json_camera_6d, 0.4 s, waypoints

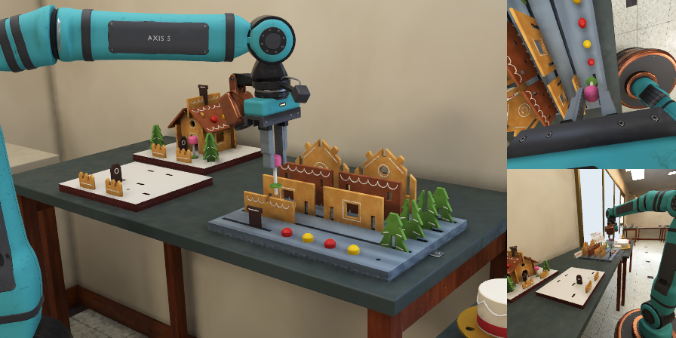R 40 -18 1245, 5 96 26, -66 23 -72, 25. Camera 474, -4 -96 -27
{"arm": {"position": [0.040, -0.018, 1.245], "rotation": [0.753, 0.134, -0.644, -0.656, 0.228, -0.719], "gripper": 0.025}}

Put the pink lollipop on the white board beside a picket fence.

{"arm": {"position": [-0.079, -0.043, 1.352], "rotation": [0.759, 0.140, -0.636, -0.649, 0.229, -0.725], "gripper": 0.024}}
